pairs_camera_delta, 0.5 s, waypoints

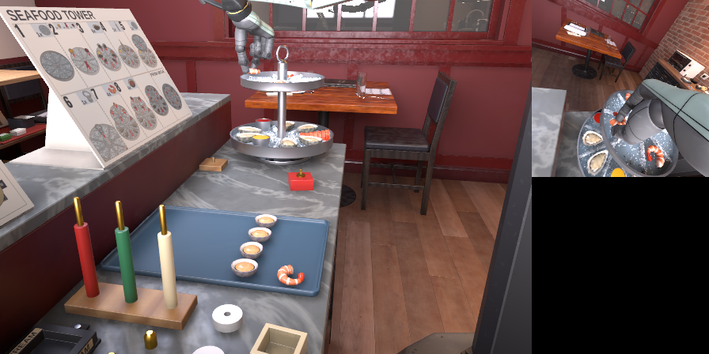R -44 -313 1197, -8 86 50, 70 -31 64, 1, tips 20 41 149, 22 70 151, 8 53 82, -13 50 73. Base. Camera 404, 0 -93 -36

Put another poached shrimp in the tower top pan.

position x=+0 y=+11 z=+4 rotation rx=+0.4 ry=-0.6 rz=-0.5 grip=-1 thumb thumb_x=+1 thumb_y=+5 thumb_z=-1 index index_x=+0 index_y=-4 index_z=-2 middle middle_x=+0 middle_y=+0 middle_z=+0 ring ring_x=+0 ring_y=+0 ring_z=+0
